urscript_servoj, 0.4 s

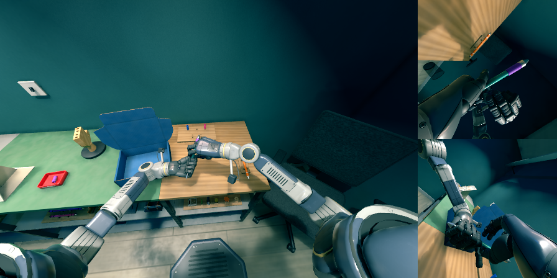R joints 54 41 -88 102 84 -36 -59, 468 22 986, 39 49 -78, 12 81 57, 21, tips 15 29 124, 24 65 125, 6 65 126, -10 40 66, -21 39 60. L joints 51 34 -84 67 141 -75 63, 440 10 1005, -11 -66 74, -7 75 66, 0, tips 54 -100 78, 23 -46 56, 5 -43 52, -13 -41 46, -28 -38 46. Torso joints 622. Base. Head -5 48. Camera 112 -7 1482, 67 -6 -74, -9 -100 0
servoj([0.9481, 0.7205, -1.5288, 1.7880, 1.4666, -0.6340, -1.0247]) # right
rq_move(199) # right
set_thumb([0.015, 0.029, 0.124]) # right
set_index([0.024, 0.065, 0.125]) # right
set_middle([0.006, 0.065, 0.126]) # right
set_ring([-0.010, 0.040, 0.066]) # right
set_little([-0.021, 0.039, 0.060]) # right
servoj([0.8897, 0.5879, -1.4711, 1.1735, 2.4664, -1.3162, 1.0957]) # left
rq_move(255) # left
set_thumb([0.054, -0.100, 0.078]) # left
set_index([0.023, -0.046, 0.056]) # left
set_middle([0.005, -0.043, 0.052]) # left
set_ring([-0.013, -0.041, 0.046]) # left
set_little([-0.028, -0.038, 0.046]) # left
set_torso([0.622])
set_base([0.000, 0.000, 0.0000])
set_head([-0.0881, 0.8371])

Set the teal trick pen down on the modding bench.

servoj([0.9060, 0.6986, -1.5196, 1.7328, 1.4773, -0.6113, -1.0713]) # right
rq_move(198) # right
set_middle([0.006, 0.066, 0.126]) # right
set_ring([-0.010, 0.041, 0.066]) # right
set_little([-0.021, 0.039, 0.059]) # right
set_index([0.023, -0.047, 0.055]) # left
set_middle([0.005, -0.046, 0.052]) # left
set_ring([-0.012, -0.043, 0.046]) # left
set_little([-0.028, -0.039, 0.046]) # left
set_base([0.000, 0.000, -0.0001])
set_head([-0.0865, 0.8361])
